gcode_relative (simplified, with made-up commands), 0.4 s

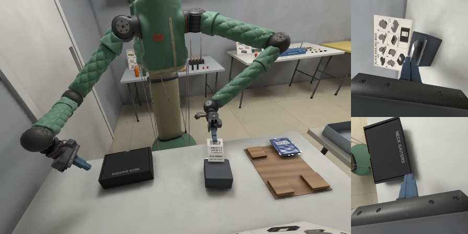R 736 -525 181, 5 46 -88, 99 -12 0, 0. L 746 67 142, 88 -33 -34, -32 12 -94, 0. Base. Camera 1259 -243 709, -80 19 -58, 28 96 -8

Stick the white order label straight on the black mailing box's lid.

T1 G91 G1 X-0.3 Y-0.5 Z0.0
T2 G91 G1 X-35.4 Y-76.4 Z19.6 A0.1 B0.1 C4.5 S0.0
